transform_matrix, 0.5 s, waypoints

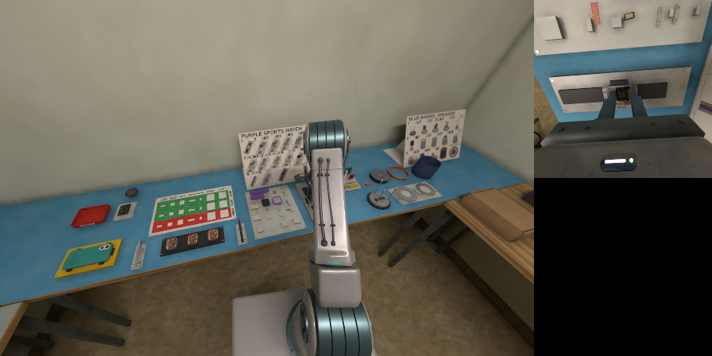R 598 -159 31, 0 0 -100, 99 13 0, 25. Base. Camera 5 140 771, 71 -9 -70, -13 -99 0
matrix: -0.130 0.992 0.001 0.598 0.992 0.130 -0.002 -0.159 -0.002 0.001 -1.000 0.031; gripper: 0.025
base: 0.000 0.000 0.000

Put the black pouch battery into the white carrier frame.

matrix: -0.129 0.992 0.004 0.598 0.992 0.129 0.005 -0.159 0.005 0.005 -1.000 0.032; gripper: 0.030
